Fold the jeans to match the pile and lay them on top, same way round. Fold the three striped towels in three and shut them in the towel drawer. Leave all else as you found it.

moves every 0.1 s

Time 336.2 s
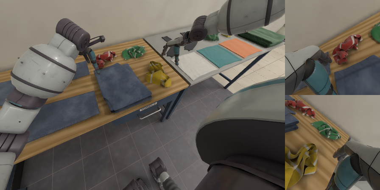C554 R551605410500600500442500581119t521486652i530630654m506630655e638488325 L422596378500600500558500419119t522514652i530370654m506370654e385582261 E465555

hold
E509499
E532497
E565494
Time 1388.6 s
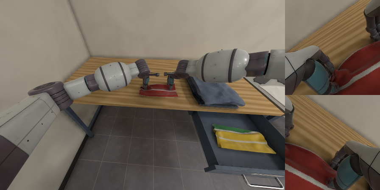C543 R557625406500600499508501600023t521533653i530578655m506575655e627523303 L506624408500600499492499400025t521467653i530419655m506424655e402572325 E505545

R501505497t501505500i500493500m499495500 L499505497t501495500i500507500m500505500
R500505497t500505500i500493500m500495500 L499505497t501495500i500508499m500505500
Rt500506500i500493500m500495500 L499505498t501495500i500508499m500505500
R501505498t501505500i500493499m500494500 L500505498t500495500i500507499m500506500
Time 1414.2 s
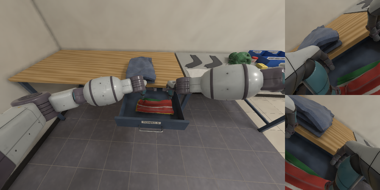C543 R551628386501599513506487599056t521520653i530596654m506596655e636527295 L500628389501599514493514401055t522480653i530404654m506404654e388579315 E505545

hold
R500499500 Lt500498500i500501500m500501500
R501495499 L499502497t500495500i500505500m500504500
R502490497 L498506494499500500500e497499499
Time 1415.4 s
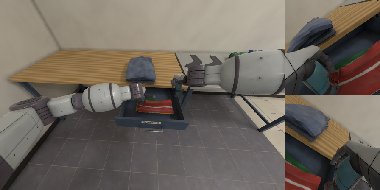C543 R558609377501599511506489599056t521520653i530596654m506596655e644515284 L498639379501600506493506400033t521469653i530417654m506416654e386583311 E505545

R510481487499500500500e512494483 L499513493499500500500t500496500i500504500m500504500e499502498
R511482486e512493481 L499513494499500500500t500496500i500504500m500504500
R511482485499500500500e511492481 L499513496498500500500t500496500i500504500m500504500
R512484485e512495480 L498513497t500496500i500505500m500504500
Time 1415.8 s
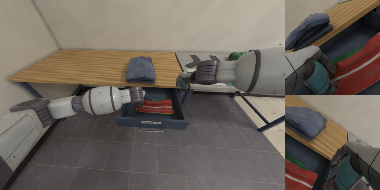C543 R563601371501599510506490599056t521520653i530596654m506596655e650513276 L498645377501600504493504400023t522465653i530422654m506421654e385584310 E505545

R510486488499500500500 L499510498t500496500i500505500m500504500
R508491491 L500508498t500496500i500505500m500504500
R504495495 L500504499t500496500i500505500m500504500
Lt500496500m500504500
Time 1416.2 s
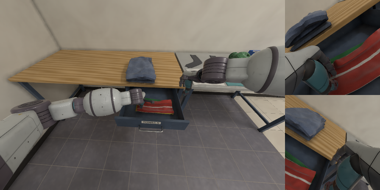C543 R566598368500600510506490599056t521520653i530596654m506596655e653512270 L498648376501600504493504400013t522460653i530428655m506426654e385586309 E505545

Lt500496500m500504500
Lt500496500
Lt499500500m500499500
Lt500495499i500504499m500501500
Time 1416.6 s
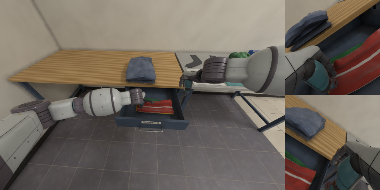C543 R566598368500600509506491599056t521520653i530596654m506596655e653512270 L498648376501600504493504400008t522457653i530430655m506428654e385585309 E505545

L500501501499500500500t500498500i500501500
L500504503t500496499i500502499
L500506506t500501500i500498500
L500508508t499500500
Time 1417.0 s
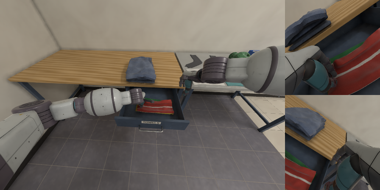C543 R566598368501600509506491599056t521520653i530596654m506596655e653512270 L498649378501600503493503400003t522454653i530431654m506430654e386586309 E505545

L499506510500499501500i500498501
L499503511t500500501
L499500513500500500500
L498500514
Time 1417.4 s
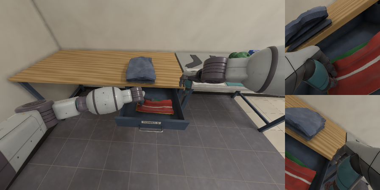C543 R565598368501600509506491599056t521520653i530596654m506596655e653512270 L497651383500600503494503400004t521454653i530430655m506430654e388586310 E505545

L497499514
L496500513e501495503
L496500513
L496500514
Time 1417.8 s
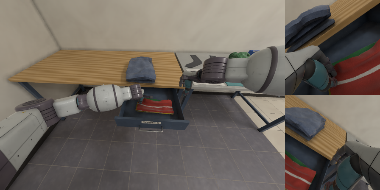C543 R566598368501600509506491599056t521520653i530596654m506596655e653512270 L495651389500600503494503400004t521454654i530430655m506430654e388585312 E505545

L496500514501500500500
L494499514
L494499513
L494498510501500500500
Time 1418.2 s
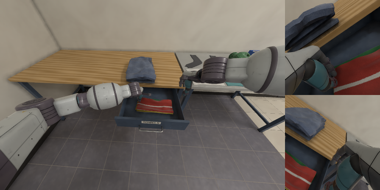C543 R566598368500600509506491599056t521520653i530596654m506596655e653512270 L493650394500600504494504400004t521454654i530430655m506430654e389584312 E505545

L495496507502500500500
L496492505502500499500
L497489503502500499500
L497487502503500500500e495492501
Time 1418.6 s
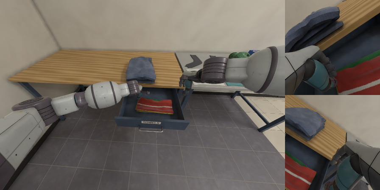C543 R566598368500600509506491599056t521520653i530596654m506596655e653512270 L492647396501600507494507400004t521454654i530430655m506430654e387583312 E505545

L497486500
L497487499
L498488498
L498488498
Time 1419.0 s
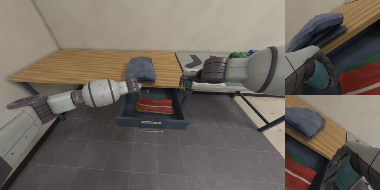C543 R566598368500600509506491599056t521520653i530596654m506596655e653512270 L491641396500600508494508401004t521454654i530430655m506430654e385580312 E505545

L498488497501500500500
L498488496
L498488495
L499488494
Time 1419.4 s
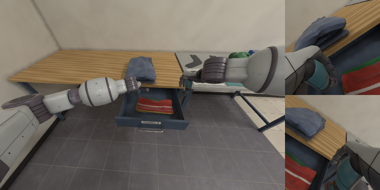C543 R566598368500600509506491599056t521520653i530596654m506596655e653512270 L490636394500600509494509401004t521454654i530430655m506430654e383579311 E505545

L499489493
L499489492500500500500e495493500
L499489491
L499489490
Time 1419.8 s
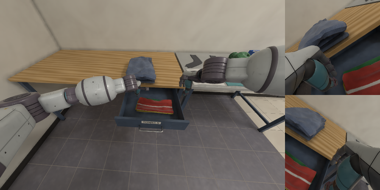C543 R566598368500600509506491599056t521520653i530596654m506596655e653512270 L489631390500600509494510401004t521454654i530430655m506430654e381576311 E505545

L500490491500500500500
L500492492
L500495495
hold
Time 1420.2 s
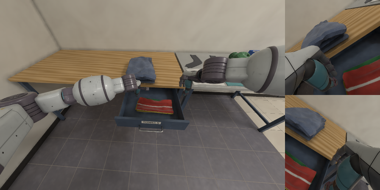C543 R566598368500600509506491599056t521520653i530596654m506596655e653512270 L489628388501600510494510401004t521454654i530430655m506430654e380575310 E505545

hold
L500500500
hold
L500498496
L499495491
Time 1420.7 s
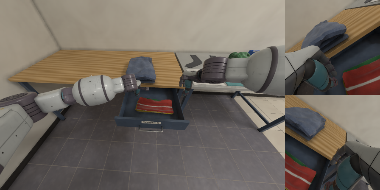C543 R566598368500600509506491599056t521520653i530596654m506596655e653512270 L489628386501600510494510401004t521454654i530430655m506430654e380575310 E505545

L497491483501500500500
R500500500 L497487476e489494495
L498487471e490494495
L500491469500500500500e492497495
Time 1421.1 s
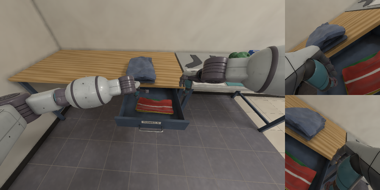C543 R566598368500600509506491599056t521520653i530596654m506596655e653512270 L488623376501599511494511401004t521454654i530430655m506430654e376574308 E505545

L502496469500500500500
L504499469501500500500
L505499468502500500500
L505500467502500500500e500504497
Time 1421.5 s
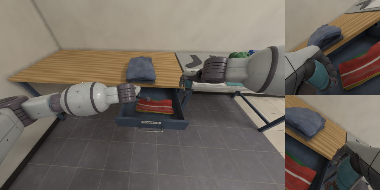C543 R566598368500600509506491599056t521520653i530596654m506596655e653512270 L490622363501599514494514401004t521454654i530430655m506430654e374576305 E505545

L505500467502500500500
L505500467
L505502467501500501500
L506501468502500500500e504508499
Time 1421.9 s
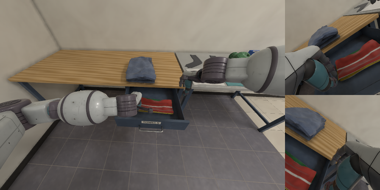C543 R566598368500600509506491599056t521520653i530596654m506596655e653512270 L492622349501599517494517402004t521454654i530430655m506430654e374579304 E505545

L506501467505500500500e505509499
L507503464507500500500e507515498
L508508462509500500500e510521497
L509512462510500500500e513525496
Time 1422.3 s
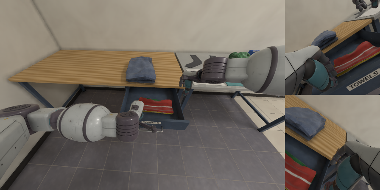C543 R566598368500600509506491599056t521520653i530596654m506596655e653512270 L495624334502596528494528404004t521454654i530430655m506430654e376585303 E505545

L508514466510500500500e514525495
L507516472510500500500e513524494
L505518480511500499500e509521493
L503520488512500499500
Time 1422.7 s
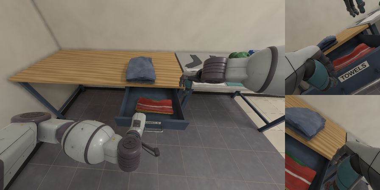C543 R566598368500600509506491599056t521520653i530596654m506596655e653511270 L498630324503590543494543410004t521454654i530430655m506430654e381594300 E505545

L500523494513500499500
L500528496513500500500e502516488
L499528497512500500500e503514490
L500523497510500499500e502511492
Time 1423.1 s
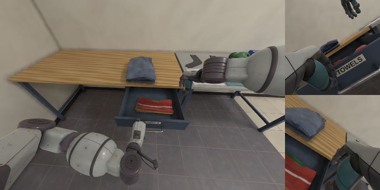C543 R566598368500600509506491599056t521520653i530596654m506596655e653512270 L498640323503581558495559419004t521454654i530430655m506430654e382601296 E505545

L500515498506500499500
hold
L500502500
L500500500500500500500
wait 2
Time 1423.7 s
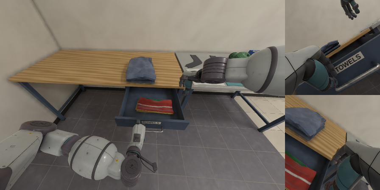C543 R566598368500600509506491599056t521520653i530596654m506596655e653512270 L498643323504579562495562421004t521454654i530430655m506430654e382603294 E505545

L500500504501500500500
L500500509
L501501515502500500500
L501501519503500500500e500494505
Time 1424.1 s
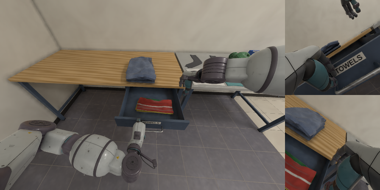C543 R566598368500600509506491599056t521520653i530596654m506596655e653512270 L498643327504577563495563423004t521454654i530430655m506431654e382603294 E505545

L501500521503500500500e500493507
L502500522503500500500e499494506
L501500523503500500500m500495503e500494505
L501500522503500499500m500494503e499494505
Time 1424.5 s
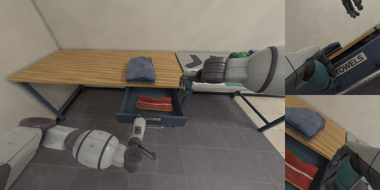C543 R566598368501600509506491599056t521520653i530596654m506596655e653512270 L498643335504575566495566425002t521454654i530430655m506434653e383600297 E505545

L501500522503500499500e500494505
L502500521503501500500m499494502
L502500522503501500500m499494502
L501500522503500500500m499493502
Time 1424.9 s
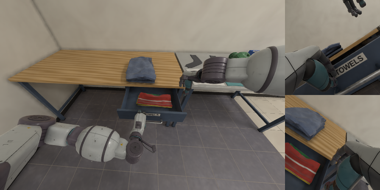C543 R566598368501600509506491599056t521520653i530596654m506596655e653512270 L499643345504571570495570429004t521454654i530430655m506431654e383599299 E505545

L501500522503500500500e502495505
L501500522e502494506
L501500522502500499500e501494506
L501500521502500499500e502495505
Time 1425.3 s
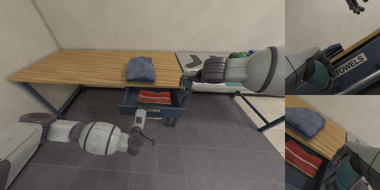C543 R566598368501600509506491599056t521520653i530596654m506596655e653512270 L500643354505569572496573431005t521454654i530430655m505429655e384597301 E505545

L501500521502500500500e502495505
L501500522502501500500e502496505
L501500522502501500500m500496502e502496505
L501500522502500500500e503496505
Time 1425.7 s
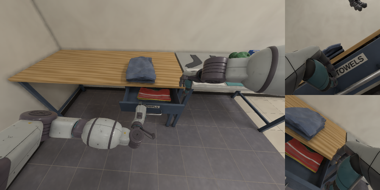C543 R566598368501600509506491599056t521520653i530596654m506596655e653512270 L500643363505567574496575434005t521454654i530430655m505429655e385595303 E505545

L501500522e504496504
L501501522501500500500e503497504
L502501522502501500500m500497501e503497505
L502501522e504497505
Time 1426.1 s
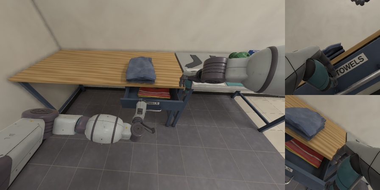C543 R566598368501600509506491599056t521520653i530596654m506596655e653512270 L501643372505565576495576436005t521454654i530430655m506428655e387594305 E505545

L502500521502500500500e504497505
L501500521m500498501e505497505
L501501521501500500500m500498500e504497505
L501501522502501500500e505497505
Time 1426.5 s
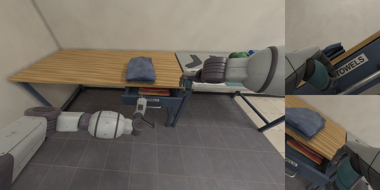C543 R566598368501600509506491599056t521520653i530596654m506596655e653512270 L501643381504563578496578437005t521454654i530430655m506429655e389593307 E505545

L501501522m500498500e505498504
L502501522501500499500e506498505
L502501522501500499500e507498505
L502501522502500500500m500498501e506498505
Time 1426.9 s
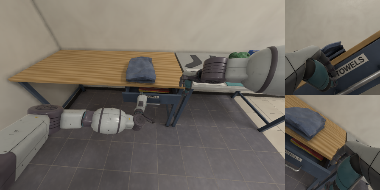C543 R566598368501600509506491599056t521520653i530596654m506596655e653512270 L502643390505561579496580440004t521454654i530430655m506429654e391592309 E505545

L502500521e506498505
L502500521502501500500e506498505
L502500522e507498505
L502501521502500500500e507498505
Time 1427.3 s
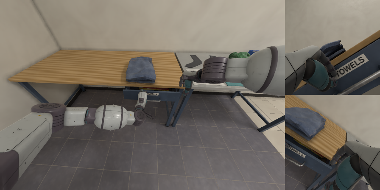C543 R566598368501600509506491599056t521520653i530596654m506596655e653512270 L502643399505558581496581442004t521454654i530430655m506430654e394592311 E505545

L501501517m500497502
L501501512
L500500507
L500500503
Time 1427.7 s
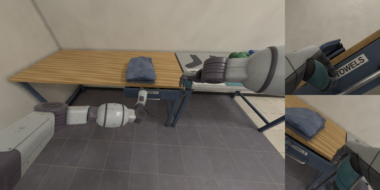C543 R566598368501600509506491599056t521520653i530596654m506596655e653512270 L503643403505557582496582443004t521454654i530430655m506429655e396592312 E505545

Lm500499501
hold
Lm500499500
hold
L500501501
L500502503
L500503505
L501504506
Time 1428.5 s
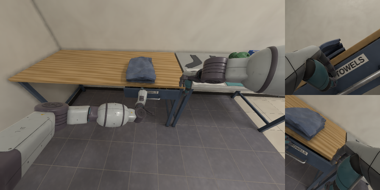C543 R566598368500600509506491599056t521520653i530596654m506596655e653512270 L503643404505557582496582443004t521454654i530430655m506430655e396592312 E505545

L501504506
L500504506
L500503505
L500502505m500498500
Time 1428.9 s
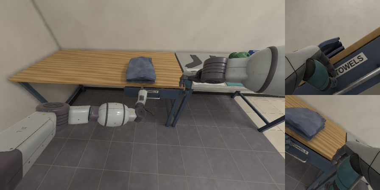C543 R566598368501600509506491599056t521520653i530596654m506596655e653512270 L503645406505557582496582443004t521454654i530430655m506430655e397592312 E505545

L501501506
L501501506e502497503
L500501506e502496503
L500500506
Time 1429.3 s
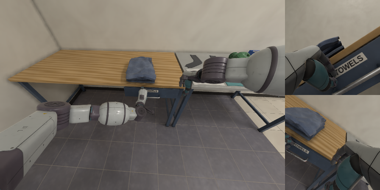C543 R566598368501600509506491599056t521520653i530596654m506596655e653512270 L503645408505557582496582443004t521454654i530430655m506430654e398592313 E505545

L500500506m499498502
L500501505
L500501505
L500501506m500497501
